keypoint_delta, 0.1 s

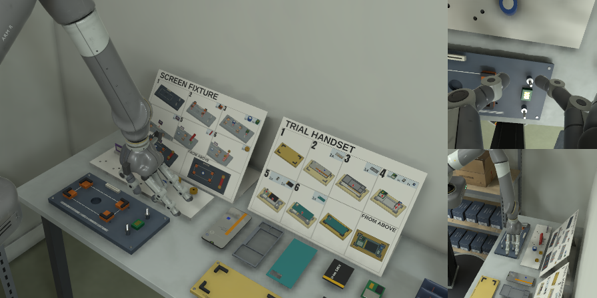R -153 874 1001, 8 99 9, 88 -3 -48, 39, tips 0 -32 176, 30 123 158, 0 30 178, -30 123 158. Base. Camera 964, 5 58 82, 100 -8 0

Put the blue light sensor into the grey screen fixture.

R513494545494501501506500504t500500500i500501499m500500500r500501499 B500500500
